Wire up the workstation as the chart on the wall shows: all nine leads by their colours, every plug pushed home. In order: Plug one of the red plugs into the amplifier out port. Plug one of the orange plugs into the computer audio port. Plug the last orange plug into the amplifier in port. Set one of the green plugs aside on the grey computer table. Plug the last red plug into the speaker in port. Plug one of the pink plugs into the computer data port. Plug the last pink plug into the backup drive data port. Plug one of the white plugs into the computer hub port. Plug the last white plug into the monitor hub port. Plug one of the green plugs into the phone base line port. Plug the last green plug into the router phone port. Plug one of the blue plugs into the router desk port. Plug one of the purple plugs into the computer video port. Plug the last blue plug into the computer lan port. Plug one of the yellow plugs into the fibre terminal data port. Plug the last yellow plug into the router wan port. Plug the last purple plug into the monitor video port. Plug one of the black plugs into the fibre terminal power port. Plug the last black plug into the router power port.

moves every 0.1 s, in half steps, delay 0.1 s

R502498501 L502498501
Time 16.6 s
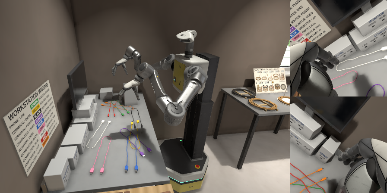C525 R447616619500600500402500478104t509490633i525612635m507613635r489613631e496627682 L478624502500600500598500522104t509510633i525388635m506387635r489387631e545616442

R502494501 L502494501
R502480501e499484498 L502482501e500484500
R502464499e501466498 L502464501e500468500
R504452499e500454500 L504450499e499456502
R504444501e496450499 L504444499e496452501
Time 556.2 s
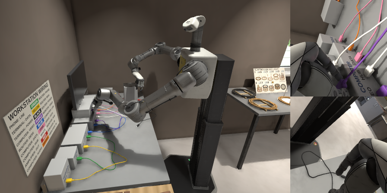C525 R491641591485598486569500427017t515527634i516574635m507547580r489544571e544563663 L403665539446584493513500401008t516465633i517431636m507452568r489454560e491620453

Li499499500m500501507r500503507
Li500501500m500500504r500501506
Lm500500502r500500505
L504494498m500500502
L508484498r500500502
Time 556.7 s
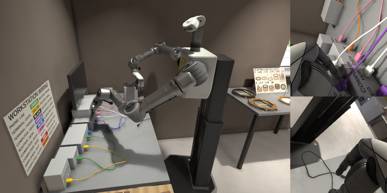C525 R491641591485598486569500427017t515527634i516574635m507547580r489544571e544563663 L403665539446584493513500401014t515470634i517427635m507454575r489456570e491620453

L514470498500498500500m500500502
L530452498500494500500m500500502
L550442496500490500500m500500502
L578458490500484500500m500500503
L604482484500476498500
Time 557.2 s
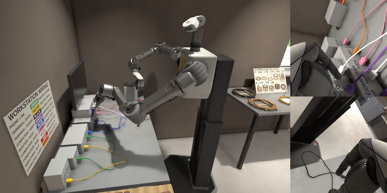C525 R491641591485598486569500427017t515527634i516574635m507547580r489544571e544563663 L410656539446584491517500401013t515470634i517427635m507454577r489456571e492621450

L614496482498470500500m500499502
L616498482498466500500
L616500484498464500500
L616500484498462498500
L616502484498462498500e548540522
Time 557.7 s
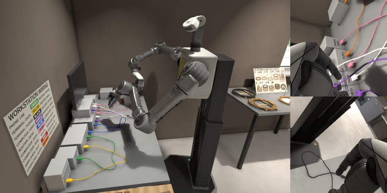C525 R491641591485598486569500427017t515527634i516574635m507547580r489544571e544563663 L440653534451584477543501410014t515470634i517428635m507453580r489456571e507637448

L616506484498462500500e540530520
L612518482498460500500e550536528
L610530482498462498500
L604546486498464498500
L592562488498466500500
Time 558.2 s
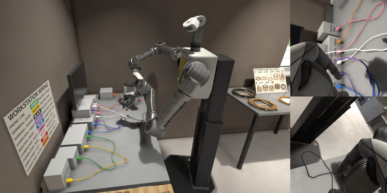C525 R491641591485598486569500427017t515527634i516574635m507547580r489544571e543563663 L470657529462584462572501430014t515470634i517428635m507453580r489456571e523648453

L578570488498470500500e582536520
L564570490498476498500
L550560492498484498500
L536544494498490500500
L520522496
